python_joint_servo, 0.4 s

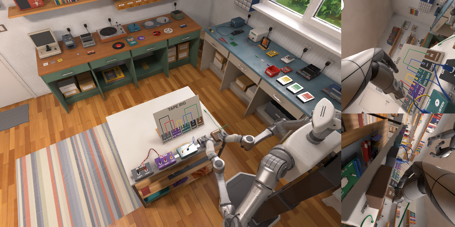R joints 30 18 -82 100 -51 -53 18, 512 122 66, 94 -5 -33, 10 99 14, 0, tips 19 45 122, 18 67 124, 7 49 68, -11 47 60. L joints -25 52 -11 130 -42 -20 54, 482 361 181, 78 17 -61, -59 51 -62, 14, tips 16 -29 122, 17 -73 124, 7 -47 80, -11 -44 71. Torso joints 801. Base. Camera 20 886 1408, 53 -31 -79, -52 -85 -2
right.servo_j([0.516, 0.311, -1.436, 1.740, -0.889, -0.929, 0.308])
right.gripper.move(0.000)
right.move_thumb(0.019, 0.045, 0.122)
right.move_index(0.018, 0.067, 0.124)
right.move_middle(0.007, 0.049, 0.068)
right.move_ring(-0.011, 0.047, 0.060)
left.servo_j([-0.431, 0.910, -0.196, 2.266, -0.728, -0.343, 0.942])
left.gripper.move(0.014)
left.move_thumb(0.016, -0.029, 0.122)
left.move_index(0.017, -0.073, 0.124)
left.move_middle(0.007, -0.047, 0.080)
left.move_ring(-0.011, -0.044, 0.071)
torso.move(0.801)
base.move(0.000, 0.000, 0.000)

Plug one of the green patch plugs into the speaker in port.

right.servo_j([0.510, 0.314, -1.431, 1.743, -0.879, -0.920, 0.321])
right.move_thumb(0.022, 0.051, 0.119)
right.move_index(0.018, 0.062, 0.122)
left.move_index(0.017, -0.072, 0.124)
left.move_middle(0.007, -0.047, 0.079)
